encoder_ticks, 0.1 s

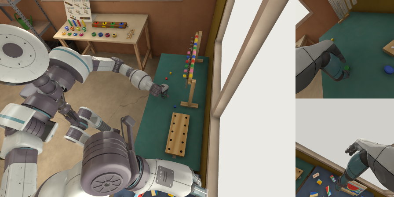R joints 112 49 -66 95 -105 96 -138, 710 -264 745, 0 0 -100, 100 0 0, 119, tips 21 -14 152, 30 130 154, 6 130 155. L joints 13 46 -23 107 8 -101 105, 511 472 42, 0 0 -100, -16 -99 0, 19, tips 21 -30 153, 23 -85 155, 9 -54 93. Torso joints 560. Base. Camera 717 -313 1253, -24 50 -83, 96 26 -13
3323,2608,1295,3128,853,3143,474,119,21,-14,152,30,130,154,6,130,155,2199,2571,1783,3261,2140,900,3246,19,21,-30,153,23,-85,155,9,-54,93,560,0,0,2048

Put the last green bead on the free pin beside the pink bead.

3323,2608,1295,3128,853,3143,474,119,21,-14,152,30,130,154,6,130,155,2191,2567,1780,3251,2132,915,3250,11,21,-35,153,24,-79,155,9,-54,93,560,0,0,2048
